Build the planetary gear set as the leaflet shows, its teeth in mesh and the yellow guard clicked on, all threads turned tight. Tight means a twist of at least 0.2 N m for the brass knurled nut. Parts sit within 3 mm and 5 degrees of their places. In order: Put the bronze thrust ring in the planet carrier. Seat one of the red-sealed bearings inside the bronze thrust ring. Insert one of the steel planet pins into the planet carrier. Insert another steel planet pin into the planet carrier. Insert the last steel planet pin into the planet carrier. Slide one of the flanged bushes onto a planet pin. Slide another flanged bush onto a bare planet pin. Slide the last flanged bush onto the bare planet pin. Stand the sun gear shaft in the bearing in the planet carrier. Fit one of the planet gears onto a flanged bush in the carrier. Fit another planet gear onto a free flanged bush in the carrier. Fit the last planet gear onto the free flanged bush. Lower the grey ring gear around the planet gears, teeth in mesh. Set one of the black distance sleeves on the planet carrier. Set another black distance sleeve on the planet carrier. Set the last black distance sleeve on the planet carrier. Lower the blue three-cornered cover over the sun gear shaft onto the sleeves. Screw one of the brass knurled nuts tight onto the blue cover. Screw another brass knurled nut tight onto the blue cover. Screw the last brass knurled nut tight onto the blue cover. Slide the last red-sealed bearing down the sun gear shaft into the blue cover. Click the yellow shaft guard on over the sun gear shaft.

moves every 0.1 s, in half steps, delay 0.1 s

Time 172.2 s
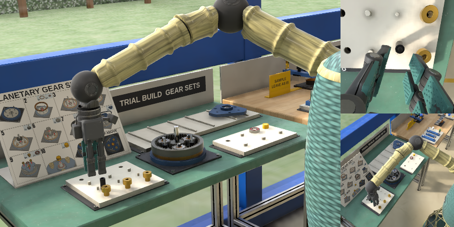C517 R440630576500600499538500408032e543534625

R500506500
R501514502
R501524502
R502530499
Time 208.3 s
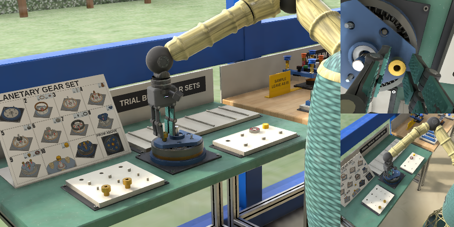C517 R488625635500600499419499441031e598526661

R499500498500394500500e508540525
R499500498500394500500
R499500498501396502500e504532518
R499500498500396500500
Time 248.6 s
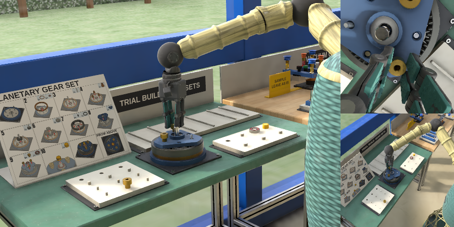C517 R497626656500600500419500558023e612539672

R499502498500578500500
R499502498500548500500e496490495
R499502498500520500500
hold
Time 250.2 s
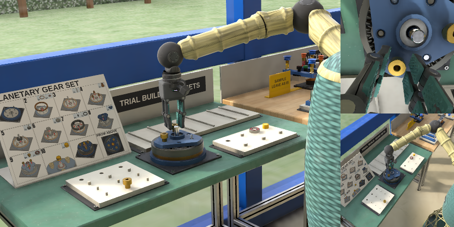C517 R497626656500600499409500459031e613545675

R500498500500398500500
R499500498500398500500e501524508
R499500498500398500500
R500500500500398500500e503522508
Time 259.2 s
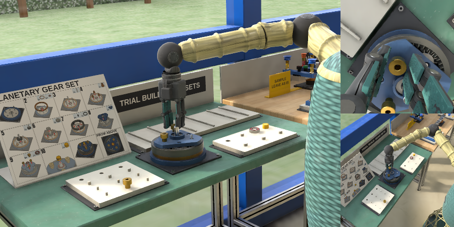C517 R497626656500600499592500461032e614558679

R500500500500396500500
R498500501500398500500e501516504
R500500500501398502500
R501500497500398500500e501516504
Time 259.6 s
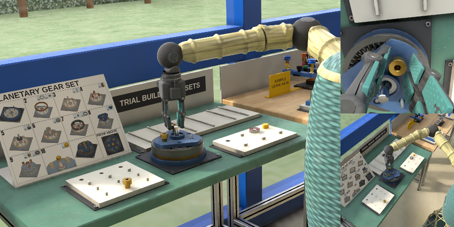C517 R497626656500600499593500535032e614560680

R499500498500396500500
R499500498500398500500e501516504
R499498498500410500500
R500500500500428500500
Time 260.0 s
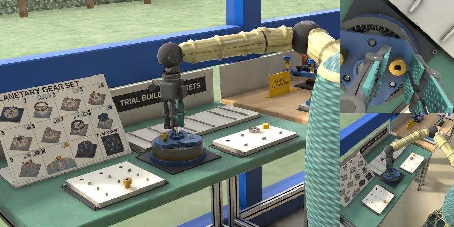C517 R497626656500600499543501590032e614563680

R499500498500456500500e501508502
R499500498500482500500
hold
R500498500500500500481
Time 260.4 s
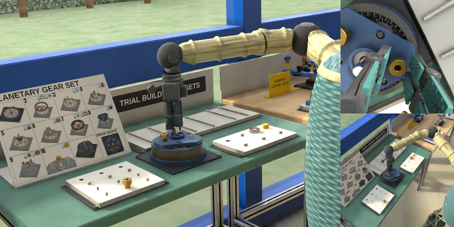C517 R497626656500600499517501599032e614565681

hold
hold
hold
R499500498500502500500
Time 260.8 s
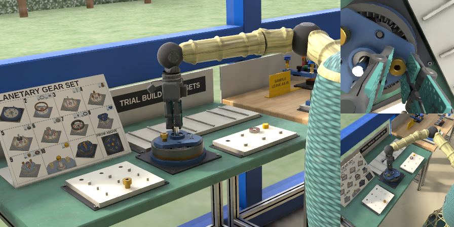C517 R497626656500600499517501599023e614565681

R499502498500514500500
R499506498500530500500
R499506498500556500500e502496499
R499506498500584500500
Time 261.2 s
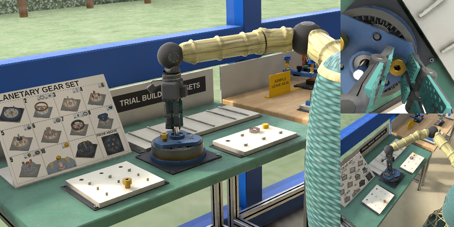C517 R497626656500600499532501595023e614564680

R499506498500600500500e499492498
R499506498500604500500
R499506498500606500500e499492498
R499506498500604500500
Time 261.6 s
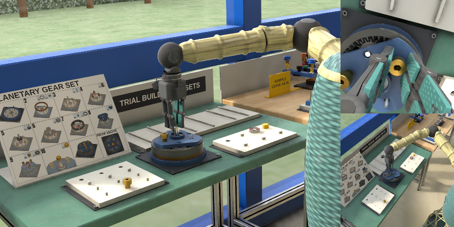C517 R497626656500600499587501549023e615562680

R499506498499604498500e499492498
R499506498499602498500
R499506498500604500500e497490497
R499506498500604500500
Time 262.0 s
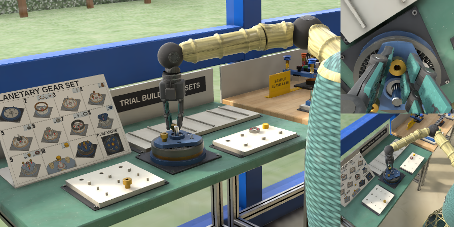C517 R497626656500600499597500475023e614559679

R499506498500604500500e499488496
R499506498499604498500
R499506498499606498500e497488497
R499506498500604500500
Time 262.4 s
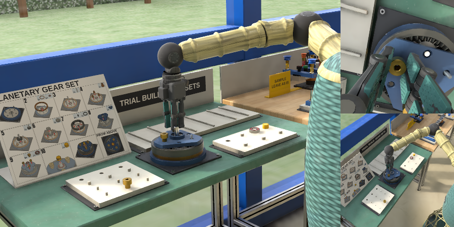C517 R497626656500600500551500414023e614555678

R499504498500604500500e499488496
R499504498500602500500
R499504498500604500500e498484494
R499504498500604500500
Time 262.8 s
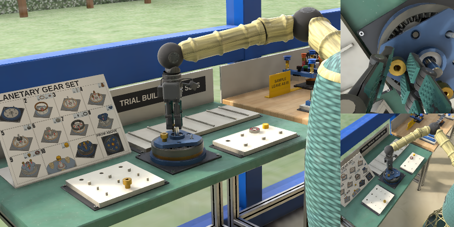C517 R497626656500600500477500403023e614552677

R499504498500604500500e496486495
R499504498498604501500
R499504498498604501500e498484494
R499504498499602498500
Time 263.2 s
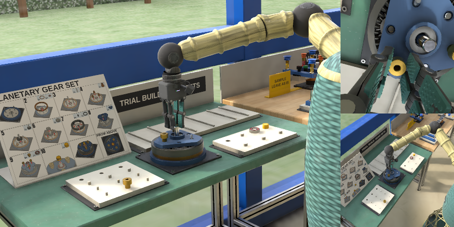C517 R497626656499600500416499446023e614548676

R499504498499604498500e496482493
R499504498500604500500
R499504498500602500500e497478491
R499504498500602500500
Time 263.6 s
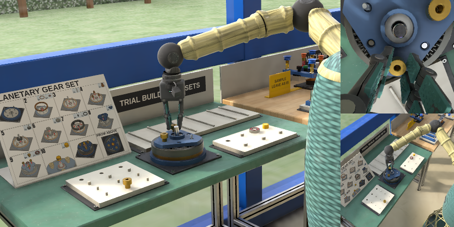C517 R497626656500600500402500520023e613543674

R499504498500604500500e494478489
R499504498500594500500
R499504498500578500500e495482491
R499504498500554500500
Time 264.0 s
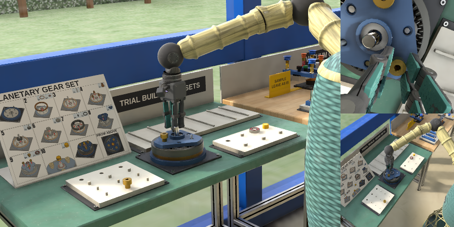C517 R497626656499600500440500580023e612538672

R499504498500526500500
hold
hold
R499502498500484500510
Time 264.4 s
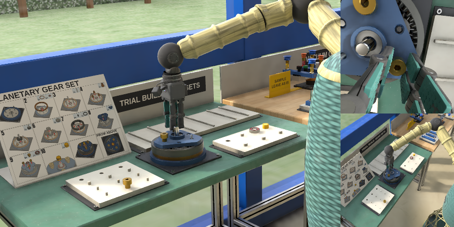C517 R497626656500600500455500589023e612536671

R499500498500462500508e504514507
R500498500500432500500
R500498500500406500500e506526513
R500498500500398500500e504530513
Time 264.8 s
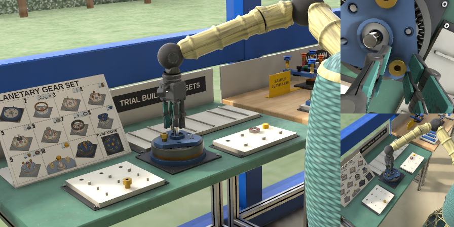C517 R497626656500600499426500567031e612538672

R500500500500398500500e502528512
R500500500500398500500e504526511
R499498498500398500500
R499500498500398500500e501522508
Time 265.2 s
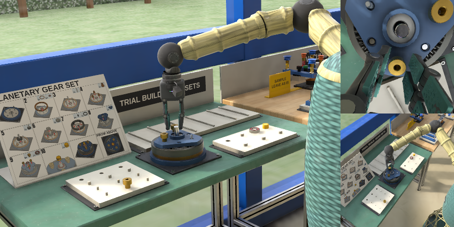C517 R497626656500600499400500496031e613544674

R499498498500398500500e503526509
R500502500500396500500
R500502500500398500500e503520508
R499498498500398500500
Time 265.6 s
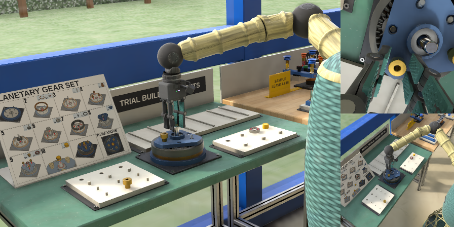C517 R497626656500600499431499427031e614549676

R499500498500398500500e503522508
R499500498501398502500
R500500500500398500500e502520506
R499498498500396500500
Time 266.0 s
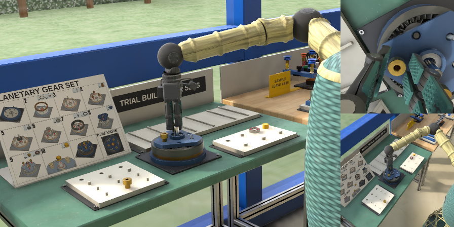C517 R497626656500600499501499400031e614553677

R499500498500396500500e502518506
R499500498500398500500
R500500500500398500500e502518506
R500500500501398502500
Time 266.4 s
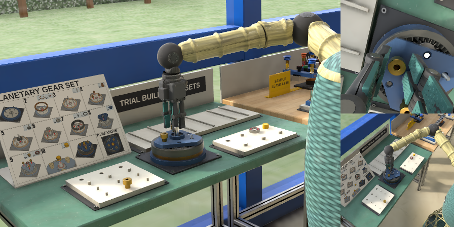C517 R497626656500600499571499429031e614556678

R499500498501398502500e504518505
R499500498500398500500
R500500500500398500500e501516504
R500498500500396500500
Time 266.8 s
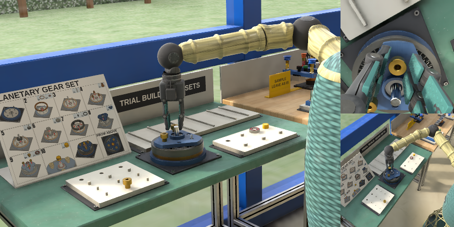C517 R497626656500600499600500498031e614560679

R502500499500396500500e501516504
R499500498500398500500
R499502498500398500500e501516504
R499498498501400502500
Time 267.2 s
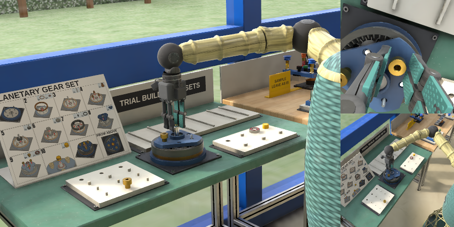C517 R497626656500600499573501568031e614562680

R499498498500410500500e499514503
R499500498500426500500
R499502498500456500500
R500498500500482500500
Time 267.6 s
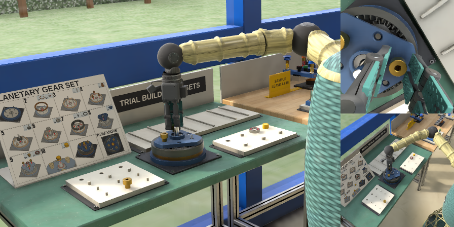C517 R497626656500600499521501598031e614565681

hold
R499498498500500500482
R499500498
hold
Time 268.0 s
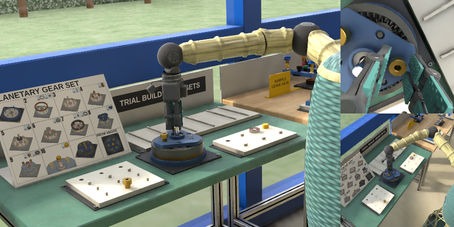C517 R497626656500600499517501599025e614565681

hold
R499500498500502500500
R499504498500514500500
R499508498500530500500e503504501
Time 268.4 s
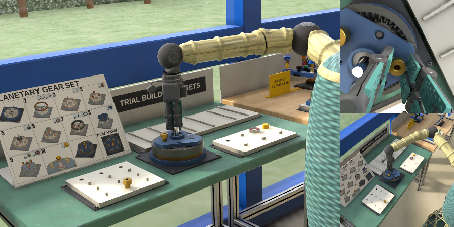C517 R497626656500600499519501598023e614565680

R499510498500558500500e500502500
R499510498500586500500e502496499
R499510498500598500500e502494499
R499510498500602500500e499492498
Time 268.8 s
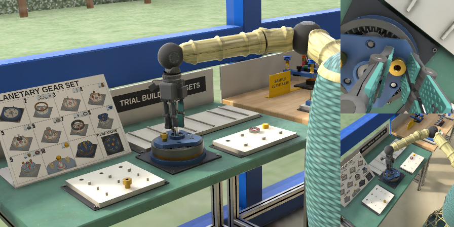C517 R497626656499600500563501578023e614564680

R499510498499604498500e499490498
R499510498499606498500e499490498
R499510498500604500500e499490498
R499508498500604500500e501490497
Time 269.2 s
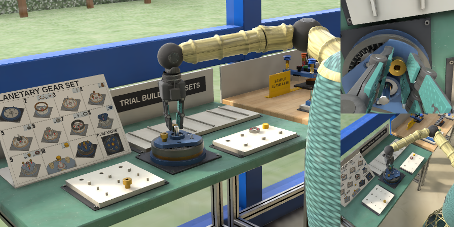C517 R497626656500600500599500512023e614561680

R499508498498604501500e501490497
R499508498498604501500e501490497
R499508498500604500500e497490497
R499508498499604498500e497488497
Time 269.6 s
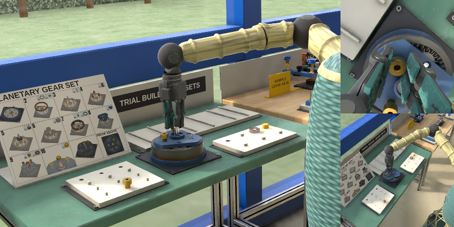C517 R497626656499600500580500440023e614558679

R499508498499604498500e499486496
R499508498500604500500e499486496
R499508498500604500500e499488496
R499508498500604500500e499488496
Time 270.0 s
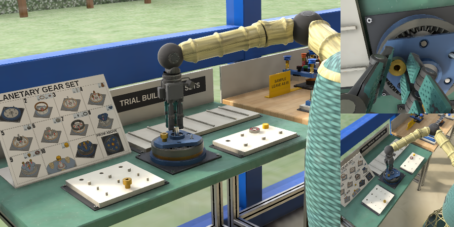C517 R497626656499600500516500401023e614555678

R499508498500606500500e498484494
R499508498499606498500e498482494
R499508498499604498500e496484495
R499508498500604500500e498484494
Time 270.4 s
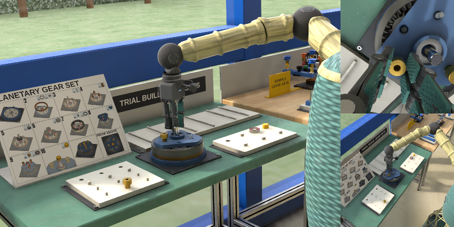C517 R497626656500600500442500419023e614551677

R499508498500602500500e500482494
R499508498498602501500e497480492
R499508498498606501500e497480492
R499506498499608498500e496482493
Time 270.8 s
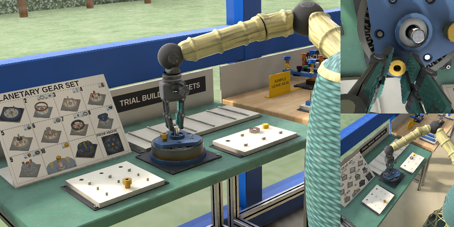C517 R497626656499600499402499480023e613547675

R499506498499608498500
R499504498500606500500e497478491
R499504498500606500500
R499502498500596500500e497478491
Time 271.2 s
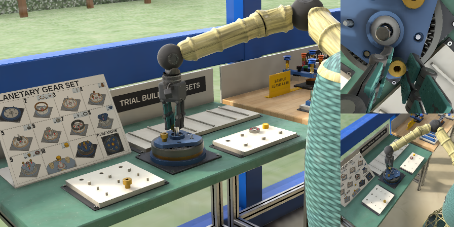C517 R497627656500600500417500555024e612542673

R499502498500580500500
R499502498500556500500
R499500498500528500500
Re501504502
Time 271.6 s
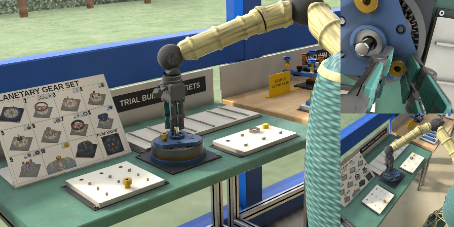C517 R497627656500600499454500589023e612538671

hold
hold
R499500498500500500510
hold
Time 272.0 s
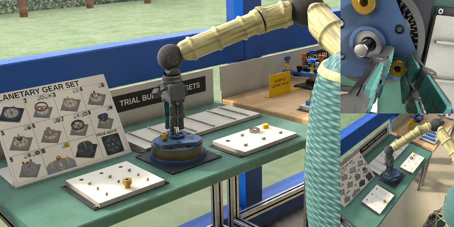C517 R497627656500600500455500589023e612538671

hold
hold
R500492500
R500480500
R499464496500498500500
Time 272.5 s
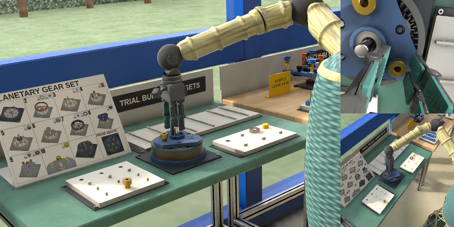C517 R497627656500600499455500589033e612538671

R497448491500494500500e504482492
R489448474500486500509e495484491
R477462451500476500500e477486489
R470482434500468500500e463490485
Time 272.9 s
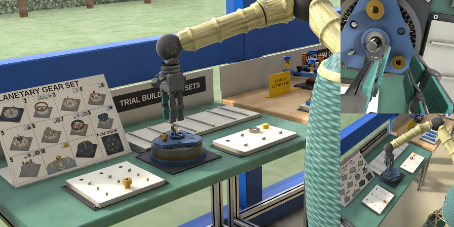C517 R496617653500600499450500587033e612534670

R466490429500466500500e457494485
R468496430500464500500e455496485
R468500430500464500500e455498485
R468506430500464500500e453502484
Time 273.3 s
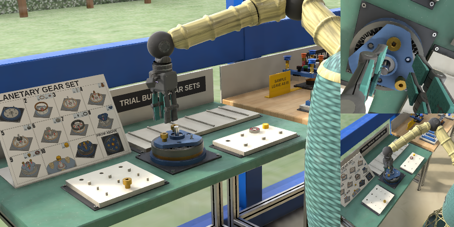C517 R489614639500600500430500572042e603532667

R468510430500466500500e453506484
R468512430500466500500e451508485
R468512430498464501500
R468514430498464501500
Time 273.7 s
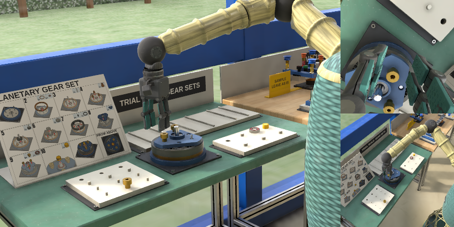C517 R482616624500600500414500551042e593533663

R468516430500466500500e449510479
R468514430500464500500e447514480
R468516430500464500500e446514478
R469516432500466500500e447512475
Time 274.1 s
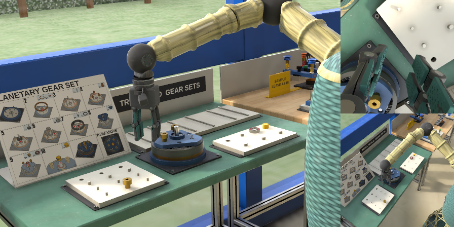C517 R475619608500600500403500526042e581535658

R469518432498466501500e449514475
R468520430498464501500e449516475
R468522430500464500500e446518472
R469524432501466502500e447516469
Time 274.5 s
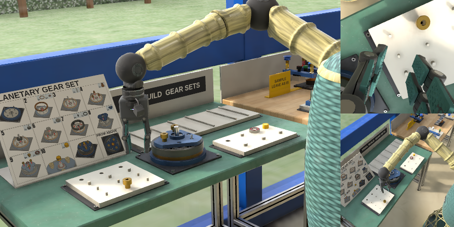C517 R468623594500600499400500499042e569538652

R469528432501466502500e448522471
R475528445500472500500
R487526466498484501500
R495518485498492501500
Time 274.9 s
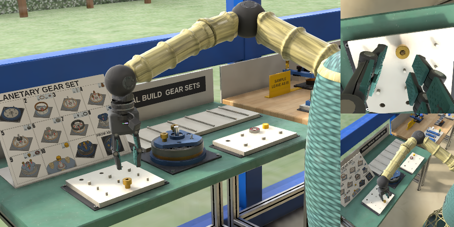C517 R462629580501600500403501475042e558542646

R499508496
R497502499
hold
hold
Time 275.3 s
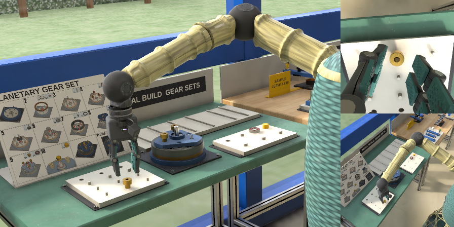C517 R461632578500600499404500471042e556543645

R503498501
R503500501
R501508502
R501518502
